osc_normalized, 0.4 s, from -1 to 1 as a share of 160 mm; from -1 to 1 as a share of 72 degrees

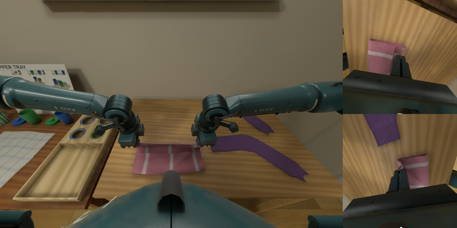R 383 -117 185, 14 1 -99, -99 -6 -14, 4. L 377 143 190, 14 1 -99, 99 5 14, 3. Base. Head 0 43. Camera 112 0 596, 73 0 -68, 0 -100 0

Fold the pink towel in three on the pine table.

[-0.046, -0.002, 0.017, 0.000, -0.009, -0.001, 0.95, -0.038, -0.004, 0.018, -0.003, -0.008, 0.000, 0.91, 0.000, 0.000, 0.000, 0.000, 0.000]
